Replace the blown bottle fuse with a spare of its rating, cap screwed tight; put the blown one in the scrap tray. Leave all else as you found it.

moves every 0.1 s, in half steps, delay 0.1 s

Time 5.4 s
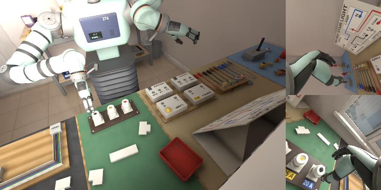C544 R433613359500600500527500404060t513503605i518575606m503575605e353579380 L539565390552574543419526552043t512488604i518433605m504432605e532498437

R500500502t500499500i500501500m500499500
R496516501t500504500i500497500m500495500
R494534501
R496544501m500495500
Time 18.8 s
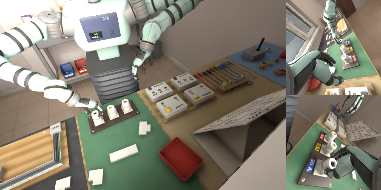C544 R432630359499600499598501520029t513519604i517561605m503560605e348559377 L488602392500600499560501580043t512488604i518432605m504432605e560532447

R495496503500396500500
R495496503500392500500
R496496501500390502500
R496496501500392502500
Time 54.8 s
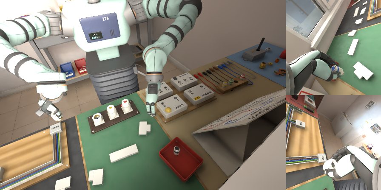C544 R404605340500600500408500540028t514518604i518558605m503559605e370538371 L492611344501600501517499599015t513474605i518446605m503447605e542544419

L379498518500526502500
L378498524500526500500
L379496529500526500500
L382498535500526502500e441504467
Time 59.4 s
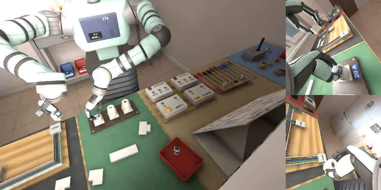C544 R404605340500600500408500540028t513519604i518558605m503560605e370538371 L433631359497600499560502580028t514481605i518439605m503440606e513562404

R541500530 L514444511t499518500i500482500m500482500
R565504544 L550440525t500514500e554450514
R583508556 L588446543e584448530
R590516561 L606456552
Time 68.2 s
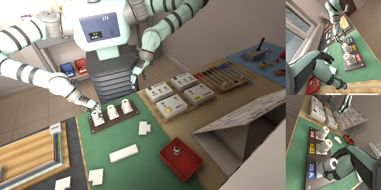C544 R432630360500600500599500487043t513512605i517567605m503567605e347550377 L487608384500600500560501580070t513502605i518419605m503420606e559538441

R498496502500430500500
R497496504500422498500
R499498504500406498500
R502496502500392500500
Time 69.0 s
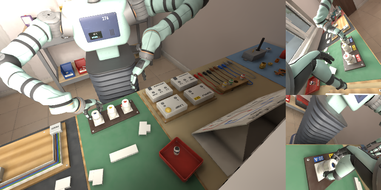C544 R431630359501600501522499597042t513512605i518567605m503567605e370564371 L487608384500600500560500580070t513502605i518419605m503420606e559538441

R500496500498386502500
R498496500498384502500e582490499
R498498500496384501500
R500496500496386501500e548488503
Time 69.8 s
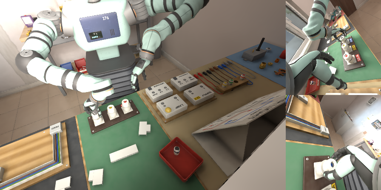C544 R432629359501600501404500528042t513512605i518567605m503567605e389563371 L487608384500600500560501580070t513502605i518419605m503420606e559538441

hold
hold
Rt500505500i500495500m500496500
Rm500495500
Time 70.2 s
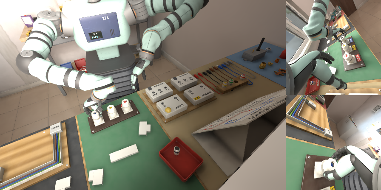C544 R432629359500600500403500526039t513514605i517565605m503565605e389563371 L487608384500600500560501580070t513502605i518419605m503420606e559538441

R498496502500504500500t500505500i500495500m500495500
R498496502500506500500t500504500i500495500m500495500
R498498502500510500500t500499500i500495500m500495500
R498498502500520500500i500495500m500495500
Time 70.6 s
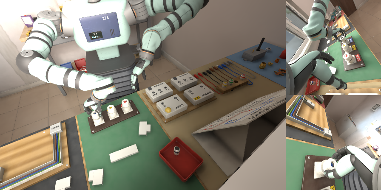C544 R432629359500600500405500532032t512515605i518560606m504560605e389562371 L487608384500600500560501580070t513502605i518419605m503420606e559538441

R498498502500540500500t501504499i500498499m500500499
R498498502500562500500t501513498i500493498m500497499
R497498504500584500500t502520496i500489497m500495498
R497498504500598500500m500494498
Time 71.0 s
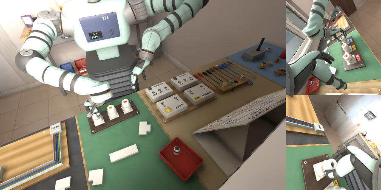C544 R432630359500600500434500575029t512517604i518558605m503559605e388561371 L487608384500600500560501580070t513502605i518419605m503420606e559538441

R497496506500604500500t501514497i499492498m500495499
R497496506500606500500
R497498504500606498500t501515497i499491498
R497498504500606498500t502514497i499492498
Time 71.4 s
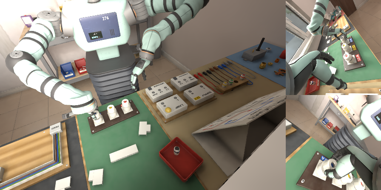C544 R432630359500600500499500600029t512517604i518558605m503559605e376562371 L487608384500600500560501580070t513502605i518419605m503420606e559538441

R499498504500606500500t502516496i499490497m500494498e417500509
R499498504500606500500t503518496i499489497
R499498504500606498500t503520495i500488497m500493498
R500498502498606498500e423478522
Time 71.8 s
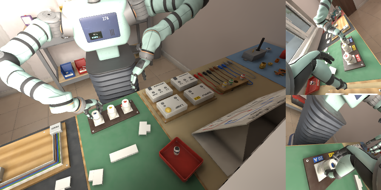C544 R432630360500600500579500561029t512518604i518558605m503559605e357562374 L487608384500600500560501580070t513502605i518419605m503420606e559538441

R498498502498606500500
R498498502500602500500
R500498502500586500500e494432501
R500498502498566500500
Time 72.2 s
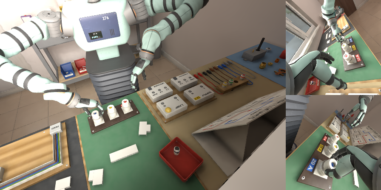C544 R432630360499600500600501496028t513519604i519559605m503560605e349550376 L487608384500600500560501580070t513502605i518419605m503420606e559538441

R499498506500556500500e502478500
R499498508502560500500e469546513
R497500504500578500500e467582516
R498498502498594502500
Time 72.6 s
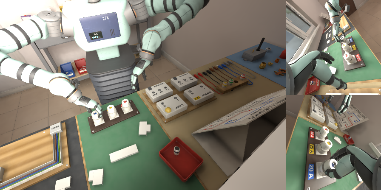C544 R432630360500600502584501446028t511519604i519559605m503561605e345555378 L487608384500600500560500580070t513502605i518419605m503420606e559538441

R498498502498604502500t504518495i499487496m501491497
R500498500498608500500
R500498500498608502500
R498498502498608502500e584532477
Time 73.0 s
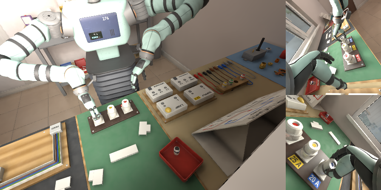C544 R433630359501600501519501402028t513519604i519559605m503560605e353567376 L487608384500600500560500580070t513502605i518419605m503420606e559538441

R498498502500608502500
R498496502499596504500
R499496504497556504500
R499496504
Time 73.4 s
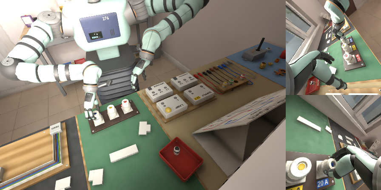C544 R433630359501600500464500407028t513519604i519559605m503560605e368568372 L487608384500600500560501580070t513502605i518419605m503420606e559538441

R497496504500502502500t501515496i498489497m500493498
Rt502517496i498487497
Rt501513497i499490498m500494499
R499496504500496500500t500504499i500497499m500498499
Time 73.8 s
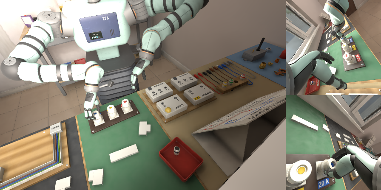C544 R433630359500600500464500407029t514518604i518559605m503560605e369568372 L487608384500600500560501580070t513502605i518419605m503420606e559538441

R497496504500492500500t499500500i501500500m500501500
R497496504502484500500t500499500i501501500m500502500
R499496504500470500500t499498500i500501500m500502500
R499498504500442500500t499498500i500502500m500503500
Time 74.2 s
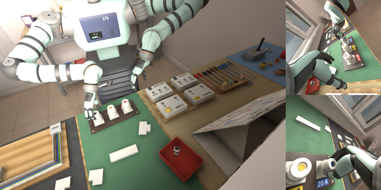C544 R433630359501600500477500403033t514517604i519562606m503562605e365569373 L487608384500600500560501580070t513502605i518419605m503420606e559538441

R497498504500416500500t499494500i500505500m500505500e430496518
R497498504500400500500t499496500i500505500
R497498504500388500500i499504500
R497496504500384498500i499501500e433454520
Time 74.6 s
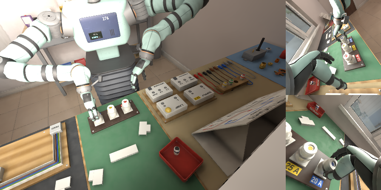C544 R432631360499600501556501417042t513512604i518567606m503567605e349566377 L487608384500600500560501580070t513502605i518419605m503420606e559538441

R497496504500388498500
R500496502500406498500e488440500
R500494502500426498500
R498496502500434498500e529436485
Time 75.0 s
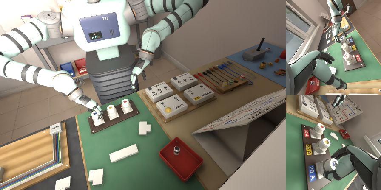C544 R432630360499600500595501470042t513512604i518567606m503567605e345554378 L487608384500600500560500580070t513502605i518419605m503420606e559538441

R498496498500436500500e527466487
R499494496500436500500e507524497
R500496502500432498500
R497498504500424498500
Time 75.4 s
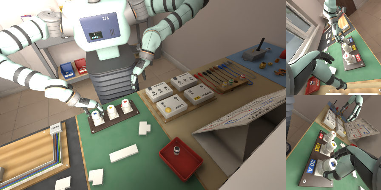C544 R432630360500600500598500520042t513512604i518567606m503567605e347555377 L487608384500600500560501580070t513502605i518419605m503420606e559538441

R498498502500408500500
R500496502500392500500
R502496502500386500500e586524475
R502496502500384500500
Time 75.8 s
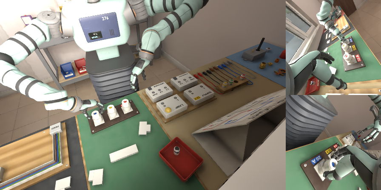C544 R431630359501600500563499578042t513512604i518567606m503567605e359563373 L486608384500600500560500580070t513502605i518419605m503420606e559538441

R500496502500384502500
R498498502498384502500e602498486
R498498500498384502500
R498496500498384502500
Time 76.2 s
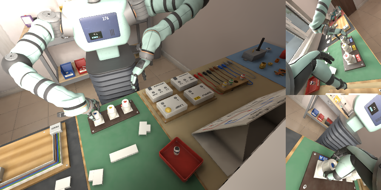C544 R432630359502600501480499598042t513512604i518567606m503567605e379564371 L487608384500600500560500580070t513502605i518419605m503420606e559538441

R500496500498384502500
R500496500496398501500e546488502
R500496500495442503500
hold
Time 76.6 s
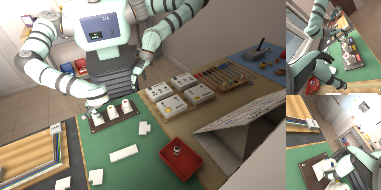C544 R432630359500600501422500563042t513512604i518567606m503567605e389562371 L487608384500600500560501580070t513502605i518419605m503420606e559538441

hold
hold
hold
Rt500504500i500496500m500496500
R498498502500502500500t500505500i500495500m500495500
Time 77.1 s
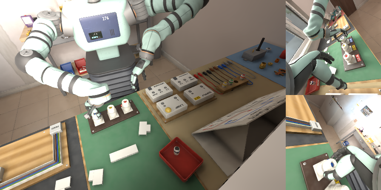C544 R432630359500600500422500563041t513513604i518566606m503566605e389562371 L487608384500600500560501580070t513502605i518419605m503420606e559538441

R498498502500504500500t500505500i500494500m500495500
R498498502500506500500t500505500i500494500m500495500
R498496502500510500500t500499500i500494500m500495500
R497496504500520500500i500499500m500495500
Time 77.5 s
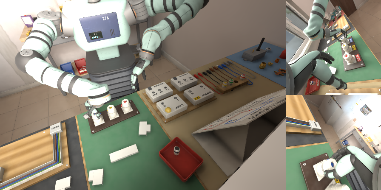C544 R432630359500600500424500566032t512516605i518561606m503561605e389562371 L487608384500600500560501580070t513502605i518419605m503420606e559538441

R497498504500540500500t500502500i500497500m500499500
R498498502500560498500t501511498i500494498m500499499
R498498502500582498500t502519496i499489497m501496498
R497498504500596500500t503523494i499486496m501493497
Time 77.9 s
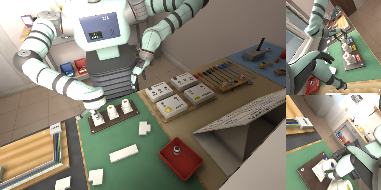C544 R432630359500600500461500592030t512517604i518558605m503560605e384562370 L487608384500600500560501580070t513502605i518419605m503420606e559538441

R497496504500602500500t503519496i499488497m500494498
R497496504500604500500t503520495i499487496m500493498e424500504
R497496504500604500500
R497496504500602498500
